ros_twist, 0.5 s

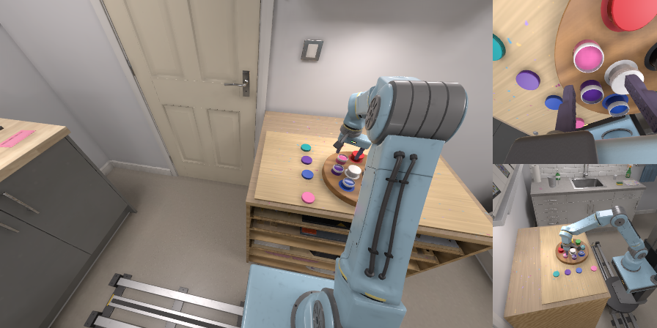R 600 -74 105, 0 0 -100, -35 -94 0, 57. Base. Camera 19 199 583, 67 12 -73, 18 -98 0

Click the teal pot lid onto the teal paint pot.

twist: {linear: {x: 0.153, y: 0.185, z: -0.055}, angular: {x: 0.00, y: 0.00, z: 0.00}}
gripper: {position: 0.057}
cmd_vel: {linear: {x: 0.000, y: 0.000}, angular: {z: 0.000}}
